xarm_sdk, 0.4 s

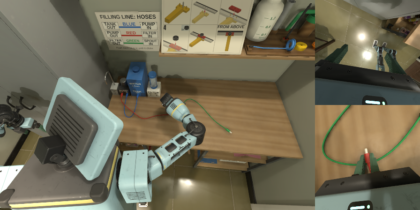R 487 -518 16, -8 -54 -84, -99 15 0, 14. L 327 371 237, 0 0 -100, 0 -100 0, 110. Base. Camera -55 -367 1030, 53 2 -85, -5 -100 -6
right.set_servo_cartesian([486.8, -517.6, 16.2, 179.9, -33.0, -98.8])
right.set_gripper_position(111)
left.set_servo_cartesian([327.4, 370.7, 237.0, -180.0, 0.0, 0.0])
left.set_gripper_position(850)
base.move(0.0, 0.0, 0.0)

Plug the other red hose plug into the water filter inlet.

right.set_servo_cartesian([487.8, -513.2, 44.3, 180.3, -32.5, -97.0])
right.set_gripper_position(0)
left.set_servo_cartesian([327.6, 370.7, 237.1, -180.0, 0.0, 0.0])
